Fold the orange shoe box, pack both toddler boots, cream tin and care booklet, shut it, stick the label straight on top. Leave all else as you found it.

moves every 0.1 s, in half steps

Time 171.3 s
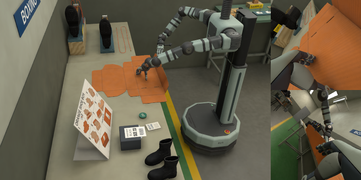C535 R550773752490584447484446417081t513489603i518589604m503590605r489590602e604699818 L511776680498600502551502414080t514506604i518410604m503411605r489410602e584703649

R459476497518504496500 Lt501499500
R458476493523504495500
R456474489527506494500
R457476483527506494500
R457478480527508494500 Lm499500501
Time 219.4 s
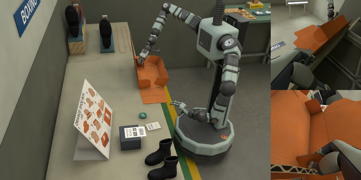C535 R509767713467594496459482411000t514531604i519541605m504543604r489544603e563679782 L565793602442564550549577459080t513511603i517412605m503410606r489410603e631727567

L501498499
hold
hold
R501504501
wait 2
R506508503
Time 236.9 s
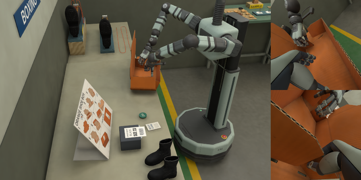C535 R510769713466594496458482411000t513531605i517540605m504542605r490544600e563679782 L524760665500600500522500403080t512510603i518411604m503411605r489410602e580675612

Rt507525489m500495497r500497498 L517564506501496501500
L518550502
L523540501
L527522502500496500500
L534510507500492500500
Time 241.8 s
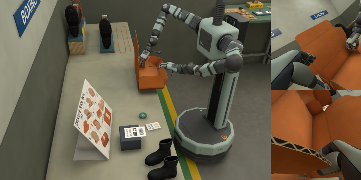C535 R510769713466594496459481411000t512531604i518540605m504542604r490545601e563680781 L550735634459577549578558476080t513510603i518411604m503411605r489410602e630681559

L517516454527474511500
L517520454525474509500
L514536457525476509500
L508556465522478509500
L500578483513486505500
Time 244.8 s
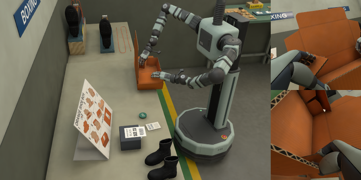C535 R510769713466594496459481411000t513531604i518540605m504543604r490545601e563680781 L537755646458564564585553502080t513516600i517411604m503410605r489410602e610703568

L492506515481526480500
L494506514481524480500
L493508513479522481500
L494510514478520480500
L494512514478518477500
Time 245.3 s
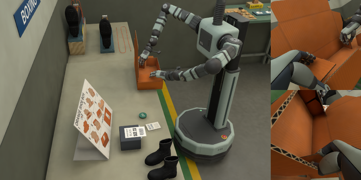C535 R510769713466594496459481411000t513531604i518540605m504543604r490545601e563680781 L536757649483581557590536475080t512516599i517411604m503410605r490409602e604689571

L494514514475514474500t499498501
L495518513474508472500
L498524510473504471500r499505502
L500530508474502470500r498507502
L501530504481500477500t500498500r497508503
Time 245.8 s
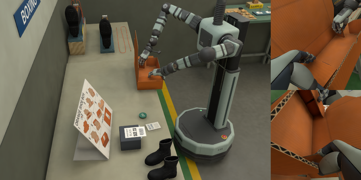C535 R510769713465594496459481411000t513531604i518540605m504543604r490545601e562680781 L535759651503592539593512465080t512514601i517411604m505409604r493404600e596677581

Lt500497502m498503501r497510503e485504517
Lt501495502r496511504
Lt501494502r496512504
Lt501493502m497504501r495514505
Lt500493503r495515505
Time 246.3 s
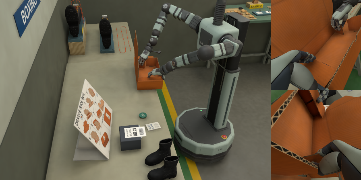C535 R510769713465594496459481411000t513531604i518540605m504543604r490545601e562680781 L535759651504593536593509464080t513511602i517411604m505409605r493404600e595676582

Lt500494502r495516505
Lt500494502m497504501r494517505
Lt500493502m496504502r494518505
Lr494519505
Lt500494501m497504501r494519505
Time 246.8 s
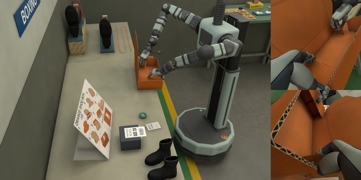C535 R510769713465594496459481411000t513531604i518540605m504543604r490545601e562680781 L535759652504593536593510464080t513509603i517411604m503410606r492406600e595676582

Lt500494502m497504501r494520505
Lr494521505
Lt500494502r493521505
Lr493522505
L511522495496498490500t500492502r494523504
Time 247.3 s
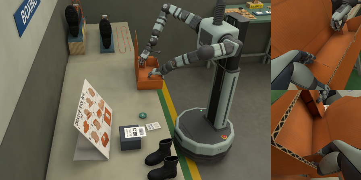C535 R510769713465594496459481411000t513531604i518540605m504543604r490546601e562680781 L535759652504593536593510463080t513510603i517411604m502410606r490406601e595676582

L517510492489500500500m499503500r494524504
L523500487483506511500r494525504
L529498484484518512500t500496501m501502500r495524504
L532506481490528510500t499501499m502498499
L529512481493534507500t499503499m502497499r499514502
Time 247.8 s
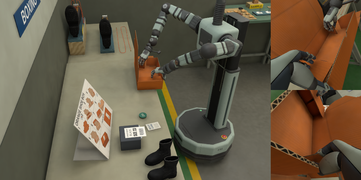C535 R510769713466594496459481411000t513531604i518540605m504543604r490545601e563680781 L539757649497596526586516451079t513503605i517411604m502413606r485418604e598673580

L526514484494536505500t499506498r500511501
L522512485496536504500t500506499r501509501
L519512488496536504500r502508501
L514512489498538504500r503506501
L510512490500538506500t500501500r503505501
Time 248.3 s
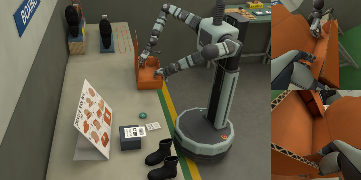C535 R510769713466594496459481411000t513531604i518540605m504543604r490545601e563680781 L543758645497597523562520424080t513510603i517411604m503411605r485418604e600673578

L506512492501538504500r503503500
L500510494501536504500r503502500
L486510497503524506500r503500500
L475510499505510506500r502498500
L466510505505494506500r501497500e489530502
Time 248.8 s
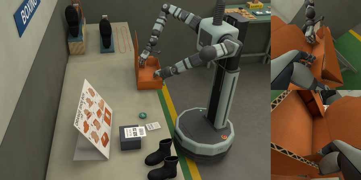C535 R510769713466594496459481411000t513531604i518540605m504543604r490545601e563680781 L539759644496596527545525414080t513511603i517411604m503411605r489417604e598676579

L464508509504482504500r501496499
L468506513503472503500r500496499
L474506519500464500500r500496499
Rt509524489m499493496r500496498 L477506522499462499500r499497499
L480504522500466500500r499498499
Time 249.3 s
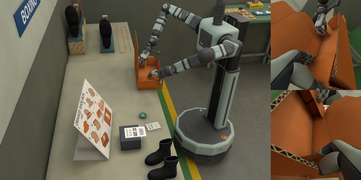C535 R510769713465594496459481411000t513531604i518540605m503543604r490545601e563680781 L531761647488596525566526430080t512515601i517411604m503410605r490410602e596679580

L488504517500480500500t501494502
Rm501496498 L495502510
Lt502492503
Lt503492503
Lt503491503
Lt504490503r500500501
L498504510496496501500t504489503
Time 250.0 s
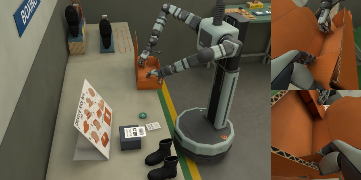C535 R510769713466594496459481411000t513531604i518540605m503543604r489545601e563680781 L530761648487596524570526434080t511513602i517411604m503410605r489409602e595679581

L494510514487490501500t504490503
L492514515480486499500
L491518514479484498500r499502500
L491520511482484498500t505491503
Rm501495497r501498499 L491522508484484498500t505490503r499503500
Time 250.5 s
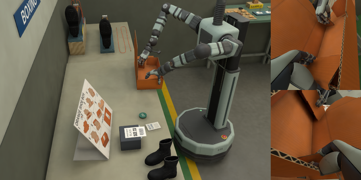C535 R510769713465594496458481411000t513531604i518540605m503543604r489544601e563680781 L529763648486599508577516439080t511512602i517411604m503410605r490409602e591676587

L494518505487486498500t506489503
L497514508r498503501
Lt507488503
Lt508490503r497503502
Lt508492502r496503502
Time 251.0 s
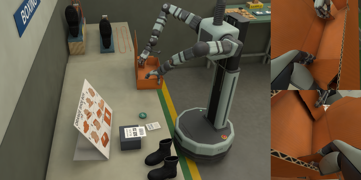C535 R510769713465594496458481411000t513531604i518540605m503543604r490545601e562680781 L528764647486599502580512442080t511509603i517411604m503410605r491409602e589674590

Lt508494502
Lt508494501r496503501
Lt508496501
Lt508498500
hold
Lt508500499
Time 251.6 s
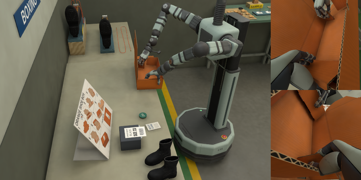C535 R510769713465594496458481411000t513531604i518540605m503543604r490545601e563680781 L528765647486599503580513442080t513507603i517411604m503410605r490410602e589675590

Lt508499500r497503500
hold
Lt506498501
Lt507497501
Lt508497501
Lt508497501
Lt507497500r497502501
L497512508497508500500t506497500
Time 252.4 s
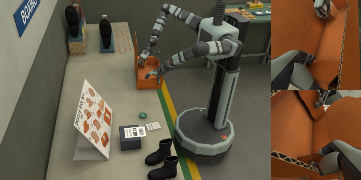C535 R510769713465594496458481411000t513531604i518540605m503543604r490545601e563680781 L528765647487599503580512441080t514508603i517411604m503410605r489410602e589675590

L493512504497522497500
Rt508524489m501494497r500499500 L492512500496532496500e494514503
L492510497496534496500t502499500r499502501
L493508493496534496500t499499500
L493508490496534496500t497499500r500501501
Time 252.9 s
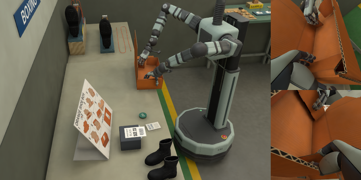C535 R510769713466594496458481411000t513531604i518540605m504543604r490545601e563680781 L526766647490599503562508422080t519506603i517411604m503410605r487410602e588676591

L493506490497536494500t495502501r501501501
L493504490496536493500t495503501
L493504490497536494500r502502501
L493504490496534496500r502502500
L493504490497534494500t499502499
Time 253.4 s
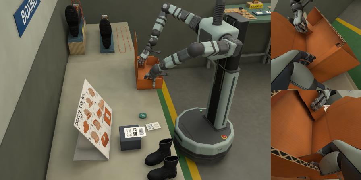C535 R510769713466594496458481411000t513531604i518540605m504542604r490545601e563680781 L524768644496600502532503405080t513509604i517411604m503410605r489410602e585679596

L492504491497534494500r502502500
L493504490497534494500
L495504491496534496500t500501500r501502500
L496504493497524497500m500501501
L500502497
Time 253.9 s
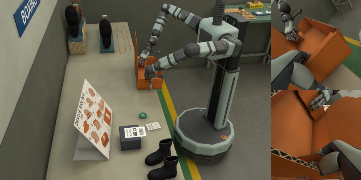C535 R510769713466594496458481411000t513531604i518540605m504542604r490545601e563680781 L522769642500600500506500400080t513511603i517411604m503409605r490411602e581684604

hold
Li501500500r500500501
Lm501502500
Li501501500r500499500
hold
Li500501501
Lm500502501
hold
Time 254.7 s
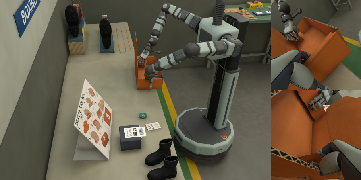C535 R510769713466594496458481411000t513531604i518540605m504542604r490545601e563680781 L522769642500600500506500400080t513511603i518410604m504410605r490410602e581684604

hold
Lt502490502i500499500m500499500r499504500
Lt503482503r499511502
Lt503473503r498512502
Lt502476502m500506500r500504500
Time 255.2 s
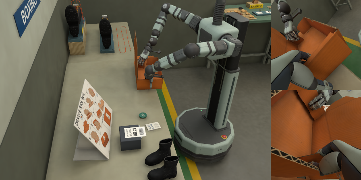C535 R510769713466594496458481411000t513531604i518540605m504543604r490545601e563680781 L522769643500600500506500400069t515491606i518411604m503409605r489416603e581684604

Lt502478500i500506502m500512502r500510501
Lt502480498i501512503m499512501r500512501
Li503512503m498511501r498512501
Li502512503m498512500
Li501512501m498512499
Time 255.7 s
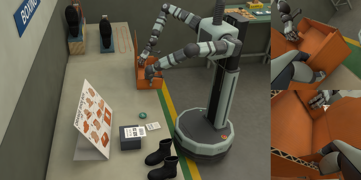C535 R510769713466594496458481411000t513531604i518540605m504543604r490545601e563680781 L522769643500600500506500400033t517469605i520424608m501424607r487425604e581684604

Lt500495499i500512501m499512499
Lt499492497i500511500m500512498r499505500
Lm501510498
Lt498492497i500504500m501508499r500502500
Lt497491497
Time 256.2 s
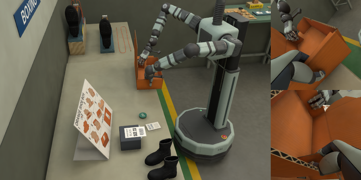C535 R510769713466594496458481411000t513531604i518540605m504542604r490545601e563680781 L522769642500600500506500400020t517468604i520435609m501435605r486431604e581684604

Lt496498499i497523497m502502500r503503498
L500496497t499487494i496533492m502505498r503506498
L502494496t501476487i496537489m502508497r502509499
L503492494t504470483r501510500
L502492496t504472484m501505499r500511500
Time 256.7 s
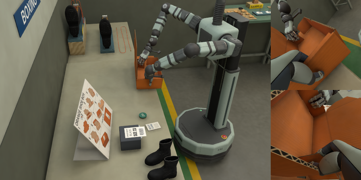C535 R510769713466594496458481411000t513531604i518540605m504542604r490545601e563679781 L522768642500600500506500400009t515466603i519445608m503442603r489441602e581683603

L501494499t503474486m500502500r500512500
Lt503475486m500501500r500509499
L501496499r501505498
Lt503474485r501507498
hold
Lr500505498
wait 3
L502496496
L502494496t504475486r501504499
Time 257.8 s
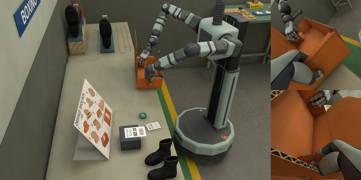C535 R510769713466594496458481411000t513531604i518540605m504542604r490545601e563680781 L522767642500600500506500400009t515466603i519445608m503443603r489444602e581683603

L501492499
hold
L502498496
L502502496
hold
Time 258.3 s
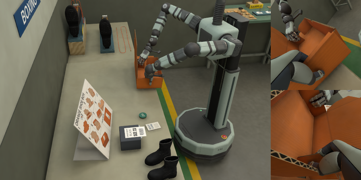C535 R510769713466594496458481411000t513531604i518540605m504542604r490545601e563679781 L522767642500600500506500400009t516466603i520445608m503443603r489444603e581682603

L500502497
L501502499
L501502499
hold
hold
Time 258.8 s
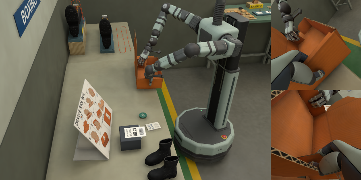C535 R510769713466594496458481411000t513531604i518540605m504542604r490545601e563680781 L522768642500600500506500400009t516466603i520445608m503443603r490444603e581683603

hold
L501494499
L501492499
L503490497
hold
L500498497t505475486i496528490m500502499r500505498
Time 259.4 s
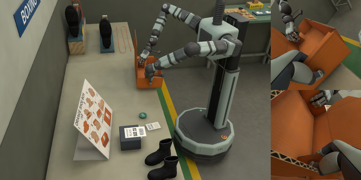C535 R510769713466594496458481411000t513531604i518540605m504542604r490545601e563679781 L522767642500600500506500400009t516466603i520445608m503443603r490444603e581682603

L500502497
L500504497
L503506497
L503504497
L501504499
